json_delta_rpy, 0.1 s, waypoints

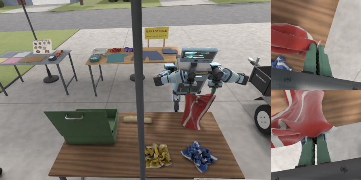R 434 -112 343, 2 0 -100, 2 -100 0, 6. L 434 114 344, 1 1 -100, 1 100 1, 2. Base. Camera 1730 -520 1265, -83 -6 -56, -4 100 -5

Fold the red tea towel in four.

{"right": {"position": {"x": 0.0, "y": -0.2, "z": 12.8}, "rotation": {"roll": -0.6, "pitch": 0.9, "yaw": -0.3}, "grip": 0.04}, "left": {"position": {"x": -0.3, "y": -0.7, "z": 13.0}, "rotation": {"roll": -0.1, "pitch": 0.5, "yaw": 0.6}, "grip": 0.00}, "base": {"forward": 0.0, "left": 0.5, "turn_left": 0.0}}
